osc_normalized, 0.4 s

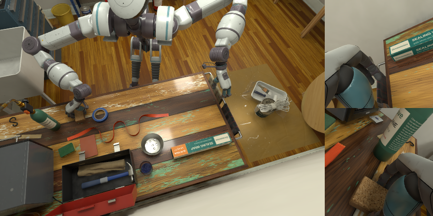R 562 -398 26, 0 -1 -100, 41 -91 1, 57, tips 22 19 153, 30 96 154, 6 96 154. L 395 566 222, 0 0 -100, -79 -61 0, 56, tips 21 -20 153, 30 -96 155, 6 -96 154. Base. Camera 1029 258 1192, -44 -4 -90, -10 100 0

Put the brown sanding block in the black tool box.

[0.031, 0.046, 0.216, 0.000, 0.000, 0.000, 0.30, 0.000, 0.000, 0.000, 0.000, 0.000, 0.000, 0.000, 0.000, 0.000, 0.000, 0.000, 0.000, 0.000, 0.000, 0.000, 0.06, 0.000, 0.000, 0.000, 0.000, 0.000, 0.000, 0.000, 0.000, 0.000, 0.000, 0.000, 0.000]
